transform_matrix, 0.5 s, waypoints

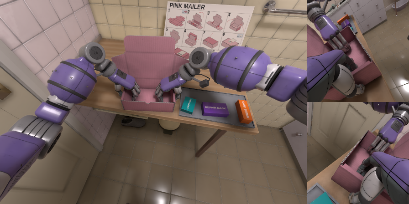R 531 -16 839, 1 -4 -100, -11 99 -4, 46, tips 15 16 124, 21 78 125, 5 77 125, -13 78 121. L 517 173 843, 0 8 -100, -7 99 8, 28, tips 15 -32 123, 21 -75 126, 4 -75 125, -12 -74 121. Base. Head 7 53. Camera 165 9 1286, 60 7 -79, 12 -99 0
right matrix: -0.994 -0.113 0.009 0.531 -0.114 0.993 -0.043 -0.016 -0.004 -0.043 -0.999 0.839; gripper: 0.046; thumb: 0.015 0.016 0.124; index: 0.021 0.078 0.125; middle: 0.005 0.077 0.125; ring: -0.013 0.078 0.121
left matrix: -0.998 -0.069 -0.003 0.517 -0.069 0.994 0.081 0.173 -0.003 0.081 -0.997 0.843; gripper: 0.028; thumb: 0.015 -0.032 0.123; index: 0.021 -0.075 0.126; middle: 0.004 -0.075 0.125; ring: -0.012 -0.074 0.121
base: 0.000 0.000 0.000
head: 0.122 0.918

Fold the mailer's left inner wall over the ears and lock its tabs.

right matrix: -0.993 -0.116 0.008 0.529 -0.117 0.991 -0.072 -0.020 0.000 -0.073 -0.997 0.827; thumb: 0.015 0.017 0.124; index: 0.021 0.077 0.126; middle: 0.004 0.077 0.125
left matrix: -0.998 -0.068 0.003 0.518 -0.068 0.998 -0.010 0.177 -0.003 -0.010 -1.000 0.844; gripper: 0.009; thumb: 0.016 -0.041 0.121; index: 0.021 -0.066 0.124; middle: 0.004 -0.070 0.124; ring: -0.012 -0.070 0.122
